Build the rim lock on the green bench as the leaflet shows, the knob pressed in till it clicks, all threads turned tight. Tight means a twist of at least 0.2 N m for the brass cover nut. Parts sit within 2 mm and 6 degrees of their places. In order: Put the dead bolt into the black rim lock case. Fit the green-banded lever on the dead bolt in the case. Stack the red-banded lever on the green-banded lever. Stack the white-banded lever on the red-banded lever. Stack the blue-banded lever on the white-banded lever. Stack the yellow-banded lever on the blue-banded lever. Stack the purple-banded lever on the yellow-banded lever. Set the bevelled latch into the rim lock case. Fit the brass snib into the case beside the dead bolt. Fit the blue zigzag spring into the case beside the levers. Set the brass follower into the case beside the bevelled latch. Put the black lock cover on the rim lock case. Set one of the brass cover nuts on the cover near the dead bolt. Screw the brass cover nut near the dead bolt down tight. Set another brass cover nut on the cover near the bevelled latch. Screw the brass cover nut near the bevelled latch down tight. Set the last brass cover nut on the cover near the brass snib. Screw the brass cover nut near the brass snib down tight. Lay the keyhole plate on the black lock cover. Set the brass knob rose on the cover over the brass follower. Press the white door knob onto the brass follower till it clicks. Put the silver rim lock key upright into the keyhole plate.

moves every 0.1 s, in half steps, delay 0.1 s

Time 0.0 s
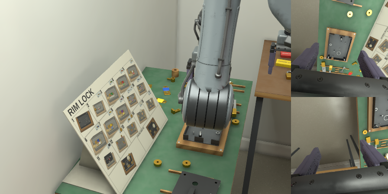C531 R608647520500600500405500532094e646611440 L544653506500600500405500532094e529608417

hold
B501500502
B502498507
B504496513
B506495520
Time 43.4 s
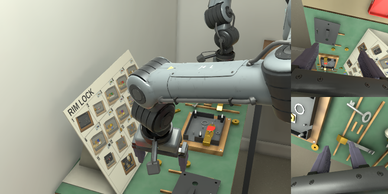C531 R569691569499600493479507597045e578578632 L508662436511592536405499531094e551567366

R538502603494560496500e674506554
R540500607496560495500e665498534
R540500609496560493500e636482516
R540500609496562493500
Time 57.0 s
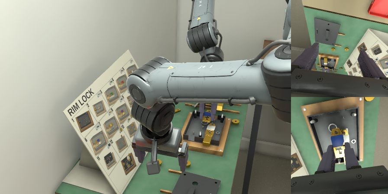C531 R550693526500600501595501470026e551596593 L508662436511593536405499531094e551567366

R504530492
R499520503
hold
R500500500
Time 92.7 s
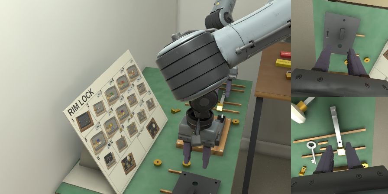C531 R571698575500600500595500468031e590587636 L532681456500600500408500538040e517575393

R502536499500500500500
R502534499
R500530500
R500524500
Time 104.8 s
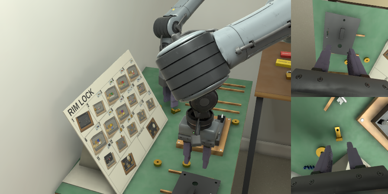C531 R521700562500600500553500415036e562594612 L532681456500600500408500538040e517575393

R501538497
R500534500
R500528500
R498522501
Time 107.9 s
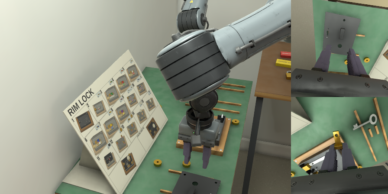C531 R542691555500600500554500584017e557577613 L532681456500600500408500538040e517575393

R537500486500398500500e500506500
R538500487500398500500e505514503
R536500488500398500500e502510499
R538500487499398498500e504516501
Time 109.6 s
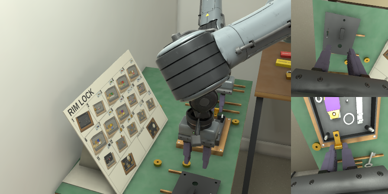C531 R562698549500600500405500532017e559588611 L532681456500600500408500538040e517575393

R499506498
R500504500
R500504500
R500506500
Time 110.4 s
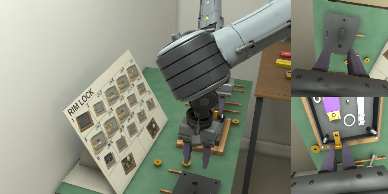C531 R562701548500600500405500532017e559590611 L532681456500600500408500538040e517575393

R501510502
R500510500500500500500
R499510498e504512499
R500508500e509516503
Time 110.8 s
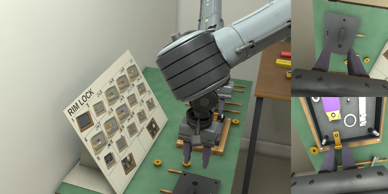C531 R562703549500600500405500531017e560591611 L532681456500600500408500538040e517575393

Re508510506
R500502500
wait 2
R500500500500500500510
R500500500500500500505
hold
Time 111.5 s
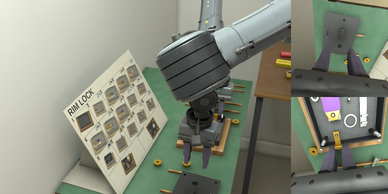C531 R562704549500600500405500531017e561593611 L532681456500600500408500538040e517575393

hold
hold
hold
R500496500
R500478500
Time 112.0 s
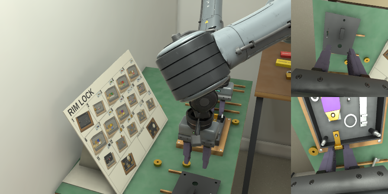C531 R562704549500600500405500531022e561593611 L532681456500600500408500538040e517575393

R498456501500504500500
R486444509501522502500
R473446515499544503540
R458468525497570503540
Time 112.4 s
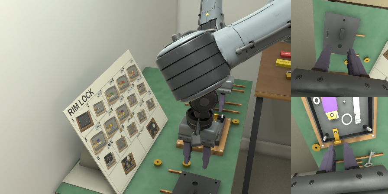C531 R560696549499600500408499538022e561589614 L532681456500600500408500538040e517575393

R446490533497592503540
R440500535494600502540
R440500535495602504540e524502522
R440500535493602504532e521500518
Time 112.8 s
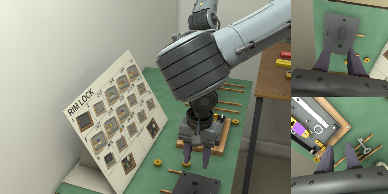C531 R549692556496600498449500586036e567587621 L532681456500600500408500538040e517575393

R437500533491602503500
R440500535490602501500
R439500533490602501500
R438500529490602501500
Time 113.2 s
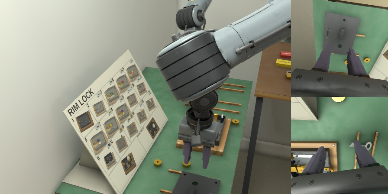C531 R536692563492600496526506596068e572588624 L532681456500600500408500538040e517575393

R437500527490602501500
R435500526488600502500
R434500522485600501500e497514492
R435500520485600501500e494516487
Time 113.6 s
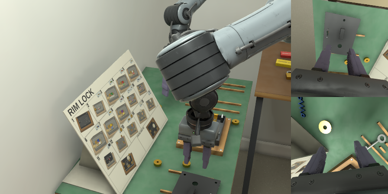C531 R521692570488599495586513549068e574592624 L532681456500600500408500538040e517575393

R432500518484600501500e493518485
R434500518483600499500
R432500518483602499500
R432498516481600500500
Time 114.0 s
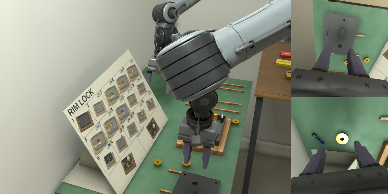C531 R506692574484599493595513472068e572596621 L532681456500600500408500538040e517575393

R437502519480598498500
R444516516480586498500
R453530511485568499500
R475534506492538501500
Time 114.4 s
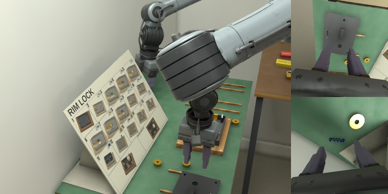C531 R492693578480598492552503414068e569602614 L532681456500600500408500538040e517575393

R492532503
R501520502
hold
hold
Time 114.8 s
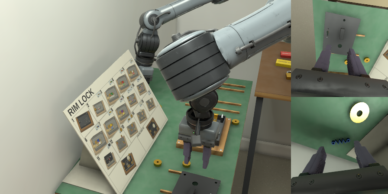C531 R489700579479597492536500407068e568606611 L532681456500600500408500538040e517575393

hold
R497516499500500500495e491498492
R495530497
R492534496
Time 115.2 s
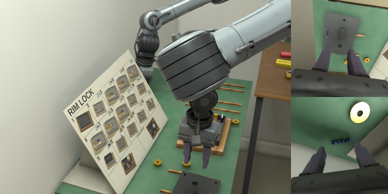C531 R489701579479597492537500407068e567606610 L532681457500600500408500538040e517575393

R494534496
R495528497
R495522497
R496512499
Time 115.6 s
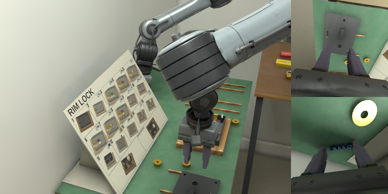C531 R487708578479597492537500407063e565608605 L532681456500600500408500538040e517575393

hold
hold
R501498502500500500460
R500500500500500500460
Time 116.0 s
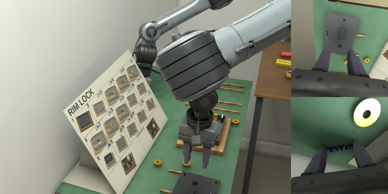C531 R487710578479597492537500407063e565609604 L532681456500600500408500538040e517575393

R500500500500500500460
hold
R500500500500500500460
R500500500500500500490
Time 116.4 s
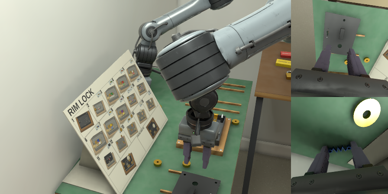C531 R487710578479597492537500407053e565609604 L532681456500600500408500538040e517575393

R500500500500500500490
R500500500500500500490
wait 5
R504478499
R514458497
R546462493
R584478485
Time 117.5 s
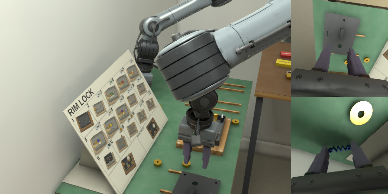C531 R489704577478597492537500407053e567607608 L531681456500600500408500538040e517575393

R604492476
R608500470498500501500e567506549
R601500462
R591502457498500501500
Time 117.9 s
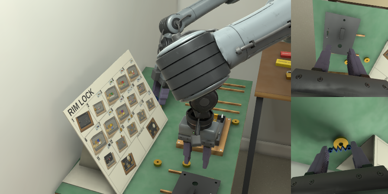C531 R512702572478597492537500407053e581609620 L532681456500600500408500538040e517575393

R568512463
R544524475
R520530489
R503530497501500502500
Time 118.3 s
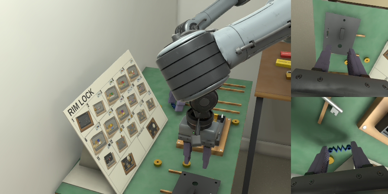C531 R525705565478597491537500407053e589611623 L532681456500600500408500538040e517575393

R499522498
R500512500
hold
R500502500
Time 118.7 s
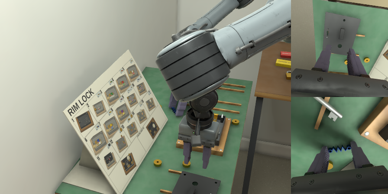C531 R525710565477597491536500407053e590614622 L532681456500600500408500538040e517575393

hold
hold
R500500500500500500510
hold
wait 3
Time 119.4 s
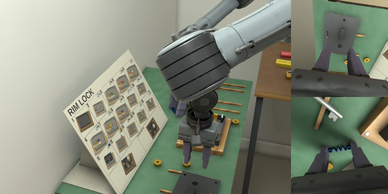C531 R525710565477597491536500407055e590614622 L532681456500600500408500538040e517575393

hold
R500496500
R505476503
R512452504500494500500e502474520
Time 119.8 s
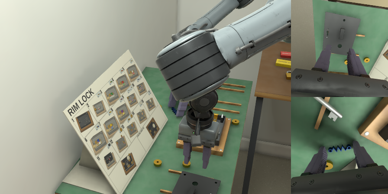C531 R525709565477597491536500407063e590614622 L532681456500600500408500538040e517575393

R516436503506474500500
R515434501515448499466
R511460494520422498500
R505488490522402497500
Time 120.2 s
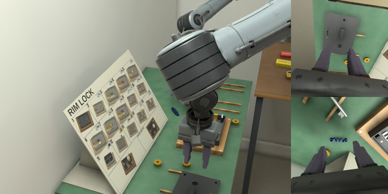C531 R529696565479598492561507421063e589607626 L532681456500600500408500538040e517575393

R500500487522394495500
R500500487522394495500e447476480
R500500487519394494500e449476479
R502500487515394493500e454480477
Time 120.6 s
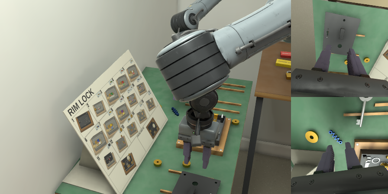C531 R529695563488599495599512492029e579602623 L532681456500600500408500538040e517575393

R502500487513394494500e457478478
R503500489510394492500e458478476
R502500487508398491500e460478475
R501502489506408492500
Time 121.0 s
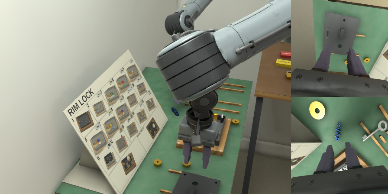C531 R530695560497600498574504568029e570597618 L532681456500600500408500538040e517575393

R500514494504442494500
R501526497502478499500
R504520499
R500506500500500500500
